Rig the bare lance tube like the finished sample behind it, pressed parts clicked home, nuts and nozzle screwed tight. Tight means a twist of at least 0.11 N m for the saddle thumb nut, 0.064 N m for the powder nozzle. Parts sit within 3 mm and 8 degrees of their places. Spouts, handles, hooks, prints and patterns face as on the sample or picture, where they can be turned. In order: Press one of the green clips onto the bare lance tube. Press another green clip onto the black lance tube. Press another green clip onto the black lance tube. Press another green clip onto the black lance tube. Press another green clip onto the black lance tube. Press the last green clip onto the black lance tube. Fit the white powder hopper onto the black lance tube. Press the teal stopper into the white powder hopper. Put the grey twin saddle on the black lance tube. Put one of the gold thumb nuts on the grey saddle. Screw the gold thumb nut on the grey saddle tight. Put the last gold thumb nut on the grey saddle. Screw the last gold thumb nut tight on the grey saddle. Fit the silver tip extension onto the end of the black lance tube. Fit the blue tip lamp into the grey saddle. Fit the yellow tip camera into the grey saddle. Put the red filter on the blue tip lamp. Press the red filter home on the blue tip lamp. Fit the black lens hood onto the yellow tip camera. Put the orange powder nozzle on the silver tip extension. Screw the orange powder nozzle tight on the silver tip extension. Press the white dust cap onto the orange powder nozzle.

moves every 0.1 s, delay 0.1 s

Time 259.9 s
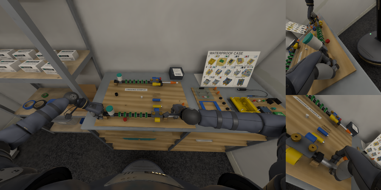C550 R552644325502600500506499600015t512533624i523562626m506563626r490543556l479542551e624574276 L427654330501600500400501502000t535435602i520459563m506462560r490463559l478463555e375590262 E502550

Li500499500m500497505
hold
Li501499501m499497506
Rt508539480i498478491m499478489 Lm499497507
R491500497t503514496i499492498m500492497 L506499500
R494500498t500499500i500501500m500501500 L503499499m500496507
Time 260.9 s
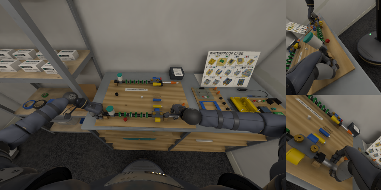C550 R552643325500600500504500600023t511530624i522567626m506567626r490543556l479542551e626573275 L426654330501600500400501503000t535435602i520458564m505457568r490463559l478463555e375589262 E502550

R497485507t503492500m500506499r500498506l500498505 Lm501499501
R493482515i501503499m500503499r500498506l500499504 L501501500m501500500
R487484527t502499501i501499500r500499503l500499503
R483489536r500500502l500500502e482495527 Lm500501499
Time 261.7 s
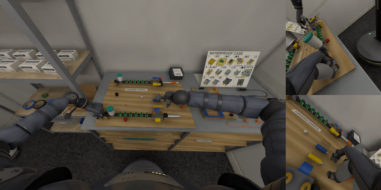C550 R542636347500600500503500600034t514523625i523572625m506572625r490541564l478540557e615571289 L426654330500600500400500503000t535435602i520458564m506458567r490463559l478463555e375589262 E502550

R482514537500499500500l500500502e472506522 Lm500501498
R484517532e475506518
R489516523e481508511
R494512513e488506506
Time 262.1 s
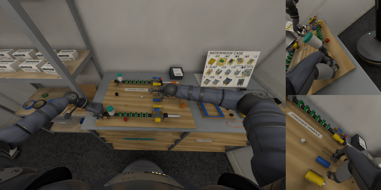C550 R534643363500600499502501600035t515522625i523572625m506572625r490541566l478540559e602574299 L426654330500600500400500503000t535435602i520458564m506459565r490463559l478463555e375589262 E502550

R498506506
hold
hold
hold
R501503500
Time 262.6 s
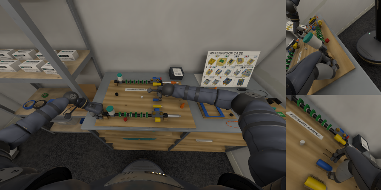C550 R533644365500600500502500600035t515522625i523572625m506572625r490541566l478540559e600575300 L426654330500600500400500503000t535435602i520458564m506459564r490463559l478463555e375589262 E502550

R501507499
R501511499500501500500
R501514500
R501513500
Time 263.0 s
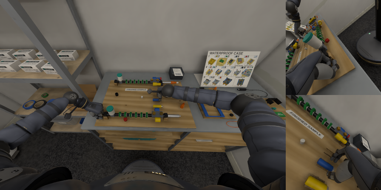C550 R533647365500600500503500600035t515522625i523572625m506572625r490541566l478540559e600577300 L426654330500600500400500503000t535435602i520458564m506459564r490463559l478463555e375589262 E502550

R500509500
hold
R500501499
hold
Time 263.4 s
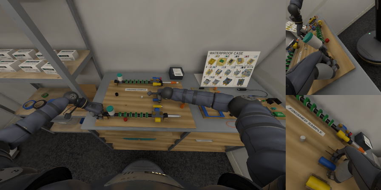C550 R533651365500600500503500600035t515522625i523572625m506572625r490541566l478540559e599579300 L426654330500600500400500503000t535435602i520458564m506459564r490463559l478463555e375589262 E502550

hold
Rt500505500i500496500m500496500
R501501500t500513500i500488500m500488500 L501500499
Rm500488500 L502500498
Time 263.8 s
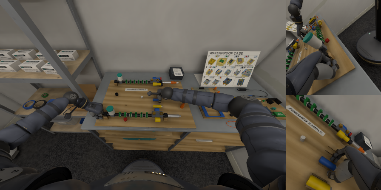C550 R533651365500600500503500600031t515524625i524570625m506570625r490541566l478540559e599579300 L426654330500600500400500503000t535435602i520458564m506459564r490463559l478463555e375589262 E502550

Rt500502500i500499500m500499500
Rt501506498i499499499m500497498r500500499l501500499 L501499499
R500501499500500500500t502513495i499496498m499494496r500500497l501500497
Rt502517494i499492497m499491496
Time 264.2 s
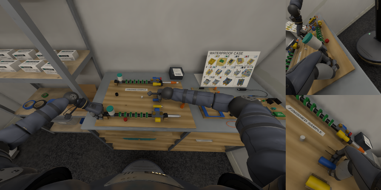C550 R534651365500600500503500600018t515532624i523565625m506566626r490541565l479540558e599579299 L426654329500600500400500503000t535435602i520458564m506459564r490463559l478463555e375589262 E502550

Rt501514495r500500497 Lm500501499
R500496499i499490497m500490496r500500497l500500498
R500491498t501514496l500500498
R501482496497500500500r500500497l500500498
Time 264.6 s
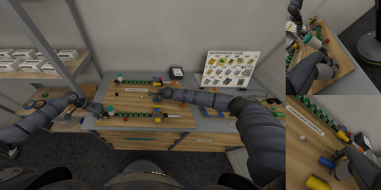C550 R534650365500600500503500600017t515532624i524564625m506564625r490541561l479540556e599579299 L426654329500600500400500503000t535435602i520458564m506460564r490463559l478463555e375589262 E502550

R503474494493500500500i499492498m499492497r500500497l500501498
R506472488486500500500e506477504 Lm500499500
R509475481479499501500t502516495r500501497l500501498e505476504
R510482476474499501500 L500500500
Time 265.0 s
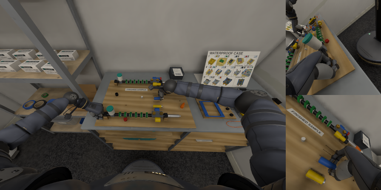C550 R536639359499598480502520598017t515532624i524563625m506564625r490541558l478541553e602570300 L427654329500600500400500503000t535435602i520458564m506460563r490463559l478463555e375589262 E502550

R511489474473499501500
R512497473472500501500m500493498r499501499l500501498
R512503473472500500500
R511510473473501500500
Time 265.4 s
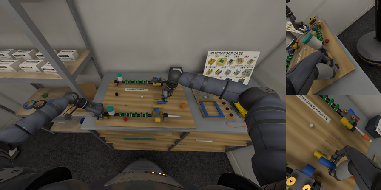C550 R541637346498582443502557582017t515532624i524563625m506564625r490542556l478542551e602568301 L426654329500600500400500503000t535435602i520458564m506459563r490463559l478463555e375589262 E502550

R510514476476501500500
R507514482481501500500
R504511489488500500500
R502507495494500500500
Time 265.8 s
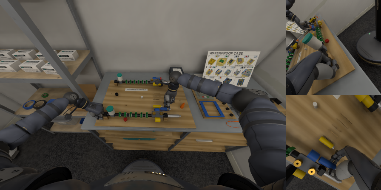C550 R544641337497563422502578563017t515532624i524563625m506564625r490542556l478542551e599573302 L426654329500600500400500503000t535435602i520458564m506459563r490463559l478463555e375589262 E502550

hold
hold
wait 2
R499500500500501498500
R497499500500501497500
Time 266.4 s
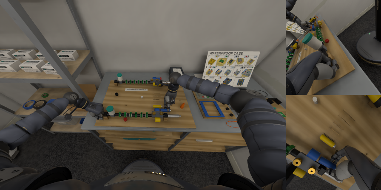C550 R544642336497562421502579561017t515532624i524563625m506564625r490542556l478542551e598573302 L426654329500600500400500503000t535435602i520458564m506459563r490463559l478463555e375589262 E502550

R495499500500501497500
R493499500500501498500
R493499500
R494500500500500499500
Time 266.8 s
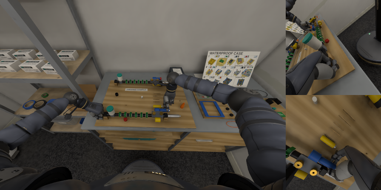C550 R541642336498561421506579561017t515532624i524563625m506564625r490542556l478542551e596573304 L426654329500600500400500503000t535435602i520458564m506459563r490463559l478463555e375589262 E502550

R496500500e496498503
Re499496502
hold
hold
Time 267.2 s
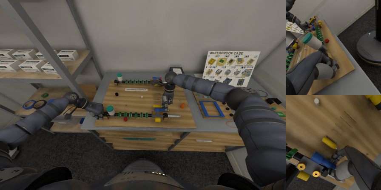C550 R540641336499561421507579561017t515532624i524563625m506564625r490542556l478542551e595572304 L427654329500600500400500503000t535435602i520458564m506459563r490463559l478463555e375589262 E502550

hold
R499500500t504529488i498486495m500486494l501500501
R497500500t506543476i497478491m499478489r500501501
R494499500500500501500t508548470i496474488m499476486r500501500
R492499500m498475486
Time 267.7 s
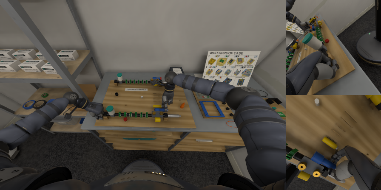C550 R539641336498561421507579561015t515533624i525563625m506564625r490542557l478542551e594572305 L426654329500600500400500503000t535435602i520458564m506459563r490463559l478463555e374589262 E502550

R491500500i495473488m499474486 L501500500
R492500500t508547470l500500499
R494500500
R496500500500500501500 Lm500500501
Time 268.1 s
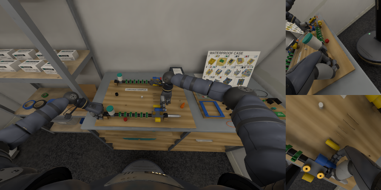C550 R536641337498561421506579561015t515534624i522563625m507563625r490543557l478542551e593572306 L427654329500600500400500503000t535435602i520458564m506459563r490463559l478463555e375589262 E502550

R496500499 L502500500
R495500499 L503500500
R493499499 L505500500m499500501
R491499499 L506500500
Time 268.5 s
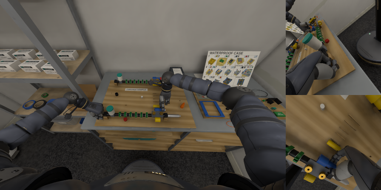C550 R534641337498561421506579561015t514534624i522563625m507563625r490543556l478542551e591573306 L427654329500600500400500503000t535435602i520458564m506460563r490463559l478463555e374589262 E502550

R490499498 L507500499
R490498498 L508500499
R490498498 Lm501498504
R490498498 L508500499m501498505
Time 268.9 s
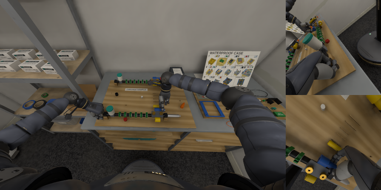C550 R534641336498561421507579561015t512534623i521563625m506564625r490543556l478542551e591573306 L427654329501600500400501502000t535435602i520458563m505462561r490463559l478463555e375589262 E502550

R490498498 Lm501497505
Li501500500m500497506
hold
Li501501500m500496506
Rt508538480i499479492m499480490 Lm500496506
R493499498t502514496i500493498m500493498 L505500500m501496507
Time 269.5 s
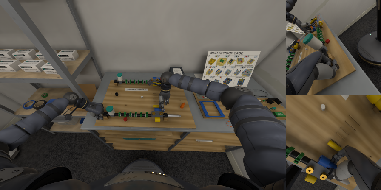C550 R533641336498562421508579561015t511534623i521563625m506564625r490543556l478542551e591573306 L427654329502600500400502502000t535435602i521458563m505461561r490463559l478463555e375589262 E502550

R496499499t500499500i500501500m500501500 L503499500i499500500m501497506
R498500499t501498500i500502500m500502500 L501499499m500496506
R500500500t502497500i500503500m500503500 L500500499m500497504
R501497503t502496500i500503500m500503500 L500500500
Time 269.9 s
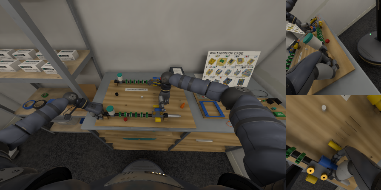C550 R533641336498561421506579561021t511531624i521566625m506567626r490543556l478542551e591573306 L426654329502600500400502503000t535435602i520458563m506458567r490463559l478463555e375589262 E502550

R502494507501500500500t503489500i501508500m500507500r500499502l500498504 Lm500498503
R502490513503500500500t503492501i502506500m500504500r500498506l500499503
R501488517505499500500i502502500r500499505l501498506 Lm500499502
R500491516512499500500i502499500r500499503l501500504 Lm500499501
